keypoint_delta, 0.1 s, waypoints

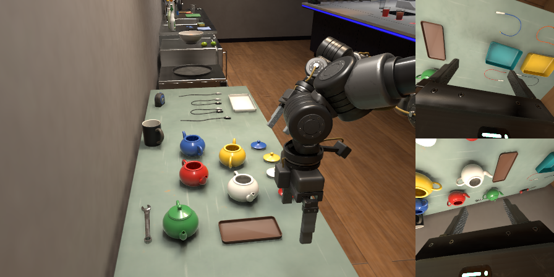R 212 453 1000, -59 71 -38, 38 -16 -91, 80. L 164 445 557, 0 100 0, 8 0 -100, 110. Camera 687, -1 44 90, 100 2 0

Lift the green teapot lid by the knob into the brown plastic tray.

R504528512475466473485469488 L500500499
